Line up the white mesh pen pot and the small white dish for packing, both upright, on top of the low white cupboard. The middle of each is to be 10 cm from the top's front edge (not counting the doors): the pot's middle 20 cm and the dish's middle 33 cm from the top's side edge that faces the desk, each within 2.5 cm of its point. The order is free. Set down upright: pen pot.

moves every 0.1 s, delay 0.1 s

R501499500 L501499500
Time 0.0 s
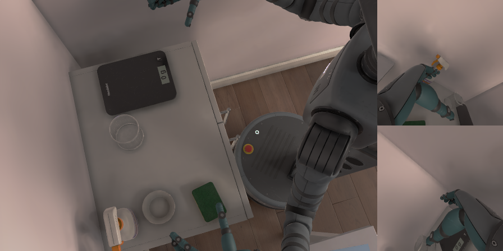C575 R488688379443508419419504558096t515488623i521606624m504606625r487607622l472604602e592720403 L504688246449516584585497552096t515512623i521394624m504394625r487393622l472396602e574732254

R501498500 L501498500
R502493500e500493500 L502493501e500494501
R502486501e500486500 L502486501e500486501
R502481501e500481500 L502481500e500481501
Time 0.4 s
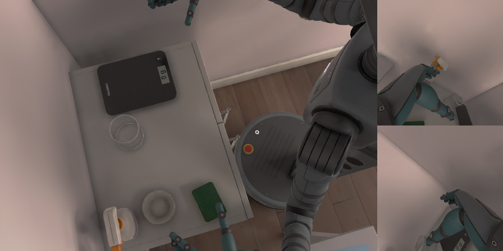C575 R488684379443508419419504558096t515488623i521606624m504606625r487607622l472604602e592717403 L504685247449516584585496552096t515512623i521394624m504394625r487393622l472396602e574729254

R501477500e498479500 L501477500e499479498
R501474500e497477501 L501474500e499478496
R501476500e498478501 L501476500e499479498
R502479501e500480500 L502479501e500480500
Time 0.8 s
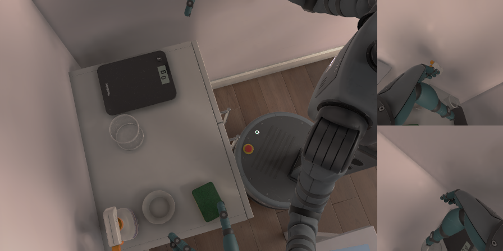C575 R488675379443508419419504558096t515488623i521606624m504606625r487607622l472604602e592710403 L504676246449516584585496553096t515512623i521394624m504394625r487393622l472396602e574721253

R502480501e500481500 L502480501e500481501
R501480500e500480500 L501480500e500480500
R501480500e500480500 L501480500e499480500
R501480500e500480500 L501480500e500480500
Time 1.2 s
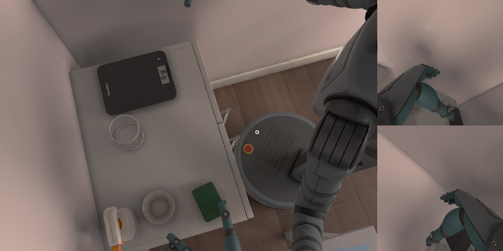C575 R488666379443508419419504558096t515488623i521606624m504606625r487607622l472604602e592701403 L504667246449516584585496553096t515512623i521394624m504394625r487393622l472396602e574712253

R502481501e500481499 L502480501e500481501
R502480501e500481500 L502480501e500481501
R502481500e500481500 L502481500e500481501
R501480500e500480500 L501480500e500481500
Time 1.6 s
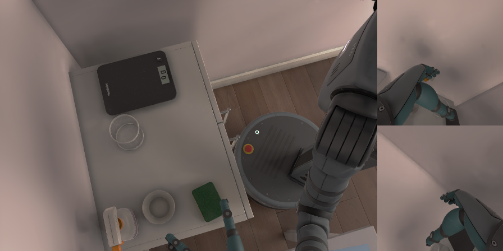C575 R488657379443508419419504558096t515488623i521606624m504606625r487607622l472604602e592692403 L504658247449516584585496553096t515512623i521394624m504394625r487393622l472396602e574704253

R501481500e500481500 L501481500e500481501
R502485500e502482499 L501485501e500482504
R502491500e502488498 L502491501e500488506
Le500495503
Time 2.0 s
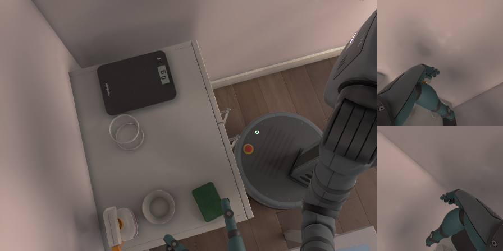C575 R488650379443509419419504558096t515488623i521606624m504606625r487607622l472604602e592683403 L504651247449516584585496552096t515512623i521394624m504394625r487393622l472396602e574695253

R501499501
hold
hold
hold
L500502501499498496500
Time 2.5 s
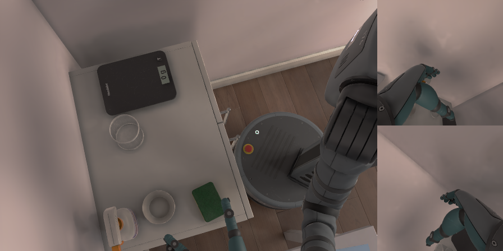C575 R488650379443508419419504558096t515488623i521606624m504606625r487607622l472604602e592682403 L504651247449516584585496552096t515512623i521394624m504394625r487393622l472396602e574694254

L498507502499496490500
L497510503499495486500
L496512504498494484500
L496514504497494483500
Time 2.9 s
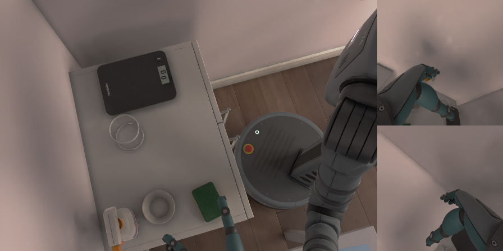C575 R488650379443508419419504558096t515488623i521606624m504606625r487607622l472604602e592682403 L503654247447524581581486557096t515512623i521394624m504394625r487393622l472396602e577693252

L496514504497494483500
L495514504496493483500
L494515504496494484500
L494517504495494484500
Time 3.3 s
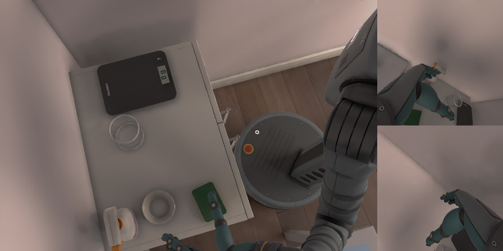C575 R488650379443508419419504558096t515488623i521606624m504606625r487607622l472604602e592682403 L500662249449544573567468567096t515512623i521394624m504394625r487393622l472396602e579687243

L494518504494494484500
L493519505493493484500
L492521506492493485500e497479477
L492525507490493487500e498479479
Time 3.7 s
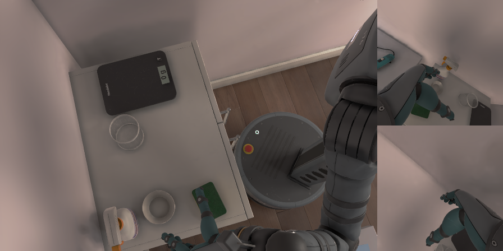C575 R488650379443508419419504558096t515488623i521606624m504606625r487607622l472604602e592682403 L496672250455563563551460576096t515512623i521394624m504394625r487393622l472396602e577680235

L491529507489492490500e492486486
L490533507487491494500e491492492
L490535508485490497500e491496496
L491534508485490502500e495500500
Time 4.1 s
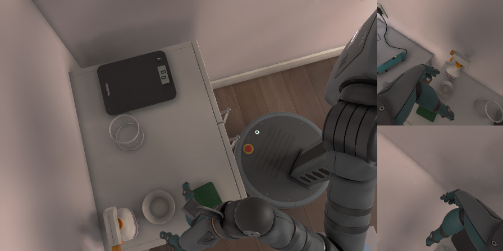C575 R488650379443508419419504558096t515488623i521606624m504606625r487607622l472604602e592682403 L492684252458577547537467587096t515512623i521394624m504394625r487393622l472396602e575676231

L492533507486491507500
R502500500 L494531506488491510500e502514512
L494529506489491511500e502518516
L495527507490490512500e501517518
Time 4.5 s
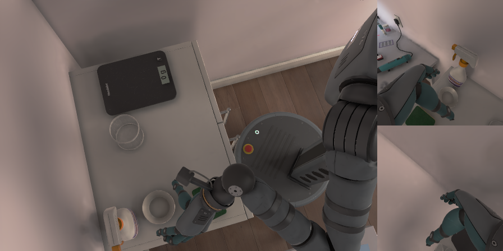C575 R488650379443508419419504558096t515488623i521606624m504606625r487607622l472604602e592682403 L487700255446581524525489596096t515512623i521394624m504394625r487393622l472396602e574678233

L495527506490490513500e501517519
L496525505491491513500e501518521
L497523505493492513500e501518522
L497519505494493511500e499515520
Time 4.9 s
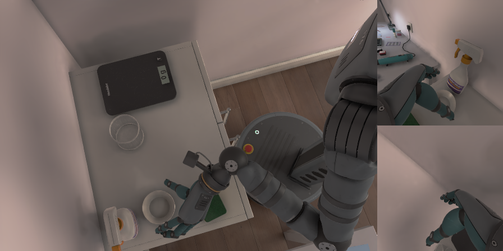C575 R488650379443508419419504558096t515488623i521606624m504606625r487607622l472604602e592682403 L484712256429571503511507599096t515512623i521394624m504394625r487393622l472396602e575686241

L498514504496494509500
L499507502498496505500
hold
hold
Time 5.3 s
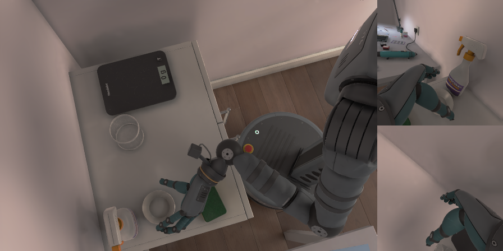C575 R488650379443508419419504558096t515488623i521606624m504606625r487607622l472604602e592682403 L482718258421561492501514599096t515512623i521394624m504394625r487393622l472396602e575691249

hold
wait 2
L502499499
hold
L502499500
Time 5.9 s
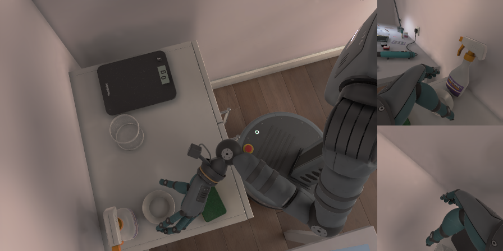C575 R488650379443508419419504558096t515488623i521606624m504606625r487607622l472604602e592682403 L483718257421561492501514599096t515512623i521394624m504394625r487393622l472396602e575691248

hold
hold
L497508500
L493518500
L489524500
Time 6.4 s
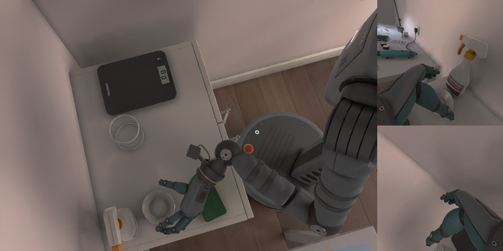C575 R488650379443508419419504558096t515488623i521606624m504606625r487607622l472604602e592682403 L481720257421561492501514599096t515512623i521394624m504394625r487393622l472396602e575691249

L487525500
L487522499e486503506
L489517499
L491512499
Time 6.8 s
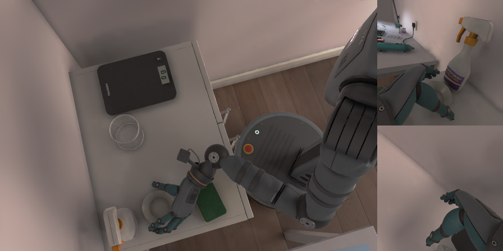C575 R488650379443508419419504558096t515488623i521606624m504606625r487607622l472604602e592682403 L475731257421561492501514599096t515512623i521394624m504394625r487393622l472396602e570693252

L494508500
L498503500
hold
L501499500
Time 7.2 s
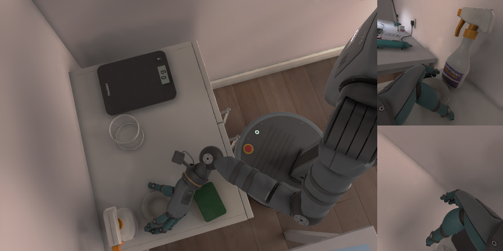C575 R488650379443508419419504558096t515488623i521606624m504606625r487607622l472604602e592682403 L473734257421561493501514599096t515512623i521394624m504394625r487393622l472396602e567694254

hold
Lt500498501i500502501m500503500r500503500l500502501
Lt500492501i500508501m500508500r500508500l500506503
Lt500489501i500511501m500512500r500512500l500508504
Lt500488500i500513500m500512500r500512500
Lt500488500i500511500m500512500r500512500l501504502
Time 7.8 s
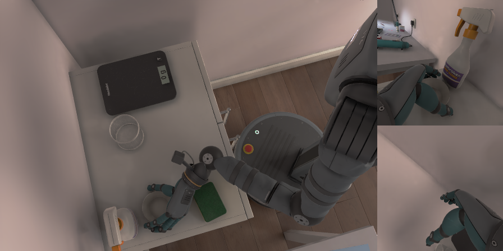C575 R488650379443508419419504558096t515488623i521606624m504606625r487607622l472604602e592682403 L473734257421561492501514599080t515501624i521406625m504405625r488405622l472403606e567694254

Lt500488500i500511500m500512500r500511500l501507503
Lt500495500i500501500m500501500r500506500l501508503
Lt500492501i500500501m500500499r500501500l500507502
L501498500r500501500l500501500
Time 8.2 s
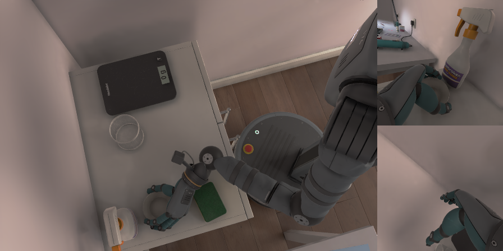C575 R488650379443508419419504558096t515488623i521606624m504606625r487607622l472604602e592682403 L473734257421561492501514599068t516495624i521413626m504411625r487413622l473410609e567694254

L501494500t499489500i500504500m500505500
L501488500m500506500l500499500
L502481500t498492499l500502501
L502477500t498493500
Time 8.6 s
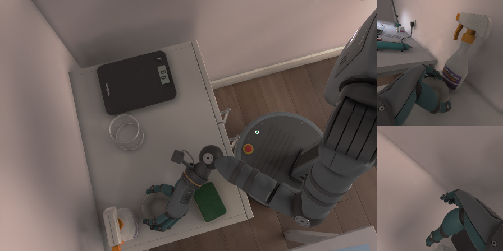C575 R488650379443508419419504558096t515488623i521606624m504606625r487607622l472604602e592682403 L473729257421561492501513599065t516493624i521415626m504410625r487412621l472410609e568693253

L501485500l500501500
L501495500t497492500l501500500
Li500501500m501504500
L501499501
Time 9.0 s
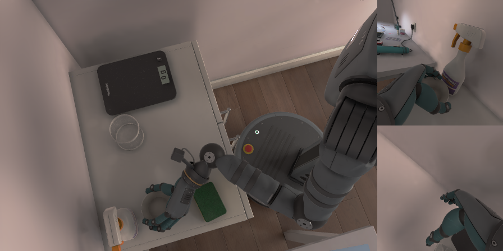C575 R488650379443508419419504558096t515488623i521606624m504606625r487607622l472604602e592682403 L473725257421561492501514599066t515494624i521415626m504411625r487413621l472410609e568693252

hold
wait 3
L500499501
hold
hold
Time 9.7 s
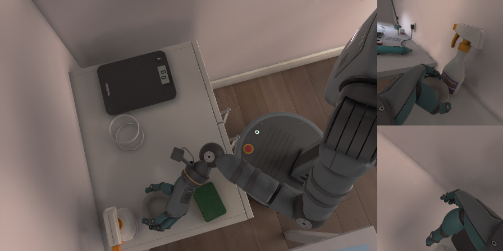C575 R488650379443508419419504558096t515488623i521606624m504606625r487607622l472604602e592682403 L473725257421561492501514599066t515494624i521415626m504411625r487413621l472409609e568693253

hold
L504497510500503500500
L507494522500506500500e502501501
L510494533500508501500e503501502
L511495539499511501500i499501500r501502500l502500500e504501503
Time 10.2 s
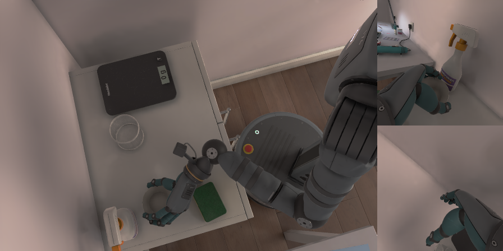C575 R488650379443508419419504558096t515488623i521606624m504606625r487607622l472604602e592682403 L474724264421561497507514599066t515494624i521415626m504411625r487413621l472409609e569693253

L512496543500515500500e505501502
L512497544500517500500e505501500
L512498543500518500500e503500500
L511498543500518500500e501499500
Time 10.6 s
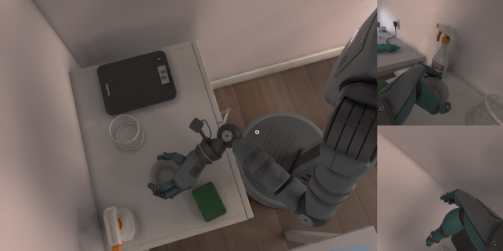C575 R488650379443508419419504558096t515488623i521606624m504606625r487607622l472604602e592682403 L480722284422561515529514595066t515494624i521415626m504411625r488413621l473408608e572694253

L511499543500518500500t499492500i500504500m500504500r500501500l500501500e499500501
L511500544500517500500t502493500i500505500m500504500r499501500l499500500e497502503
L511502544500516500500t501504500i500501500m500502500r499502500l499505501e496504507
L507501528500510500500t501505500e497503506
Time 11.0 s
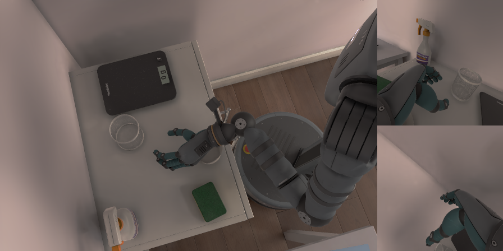C575 R488650379443508419419504558096t515488623i521606624m504606625r487607622l472604602e592682403 L485722304429561535553514584050t514483624i521419626m504417625r488415621l473410609e571694255

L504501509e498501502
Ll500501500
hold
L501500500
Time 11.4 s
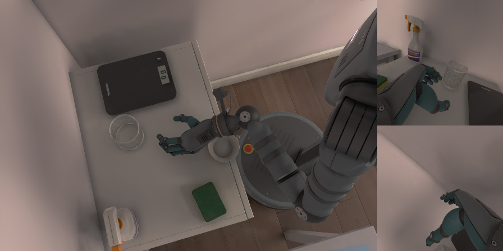C575 R488650379443508419419504558096t515488623i521606624m504606625r487607622l472604602e592682403 L486723309431561539558514580056t515489624i521418626m504417625r487416621l473415610e571695255

L501499500t500502500i500499500m500499500l500499500
L510497497t500507500i500493500m500494500r500494500l500494499
L522493493500501500500t500512500i500488500m500488500r500488500l500490497
L534491490500502500500t500516500i500484500m500484500r501486500l500487495
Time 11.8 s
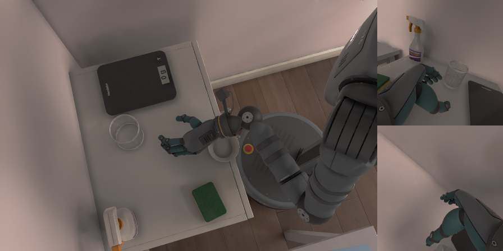C575 R488650379443508419419504558096t515488623i521606624m504606625r487607622l472604602e592682403 L489722308431561539558514580064t515493624i521414626m504413625r487413622l472410609e572694255

L542491488500503500500t500516499i500485499m500484500r501487500e524484476
L545493487500503500500r500491500l499492496e524480475
L546495486500503500500r500494500l499495497e525477477
L545498487e524477479
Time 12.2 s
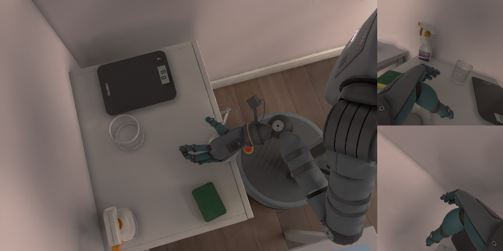C575 R488650379443508419419504558096t515488623i521606624m504606625r487607622l472604602e592682403 L510718302433562542562514577096t515511623i521396625m504396625r488397622l472400604e585684242

L543500488500502500500
L537501489501502500500
L531502491501502500500
L519502495
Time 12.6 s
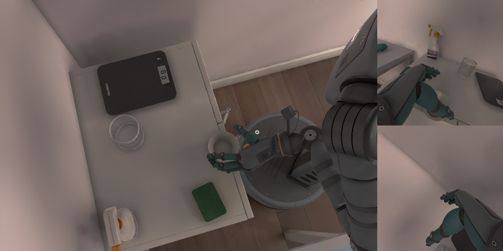C575 R488650379443508419419504558096t515488623i521606624m504606625r487607622l472604602e592682403 L527719297435561545564513575096t515511623i521396625m504395625r488395622l472400604e593675235

L507501498
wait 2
L501500500
hold
L501501499
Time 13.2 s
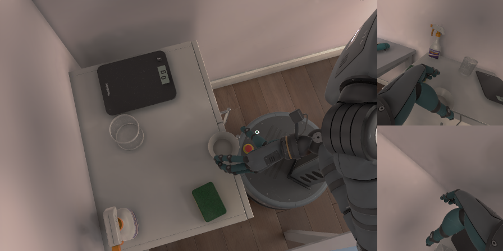C575 R488650379443508419419504558096t515488623i521606624m504606625r487607622l472604602e592682403 L528719297435561545564513575096t515511623i521396625m504395625r488395622l472400604e594674235

hold
L501501499
hold
hold
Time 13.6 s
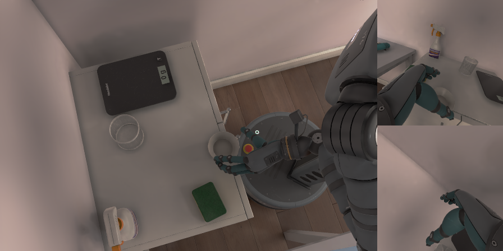C575 R488650379443508419419504558096t515488623i521606624m504606625r487607622l472604602e592682403 L528719296435561545564513575096t515511623i521396625m504395625r488395622l472400604e594674234

L495512504
L489524508
L487527510
L487525510499501500500
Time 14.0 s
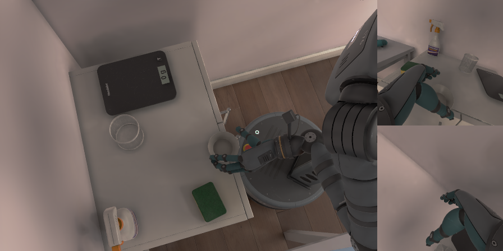C575 R488650379443508419419504558096t515488623i521606624m504606625r487607622l472604602e592682403 L525726299435561545564513575096t515511623i521396625m504395625r488395622l472400604e593678237

L489519508
L492512505
L496506503
hold
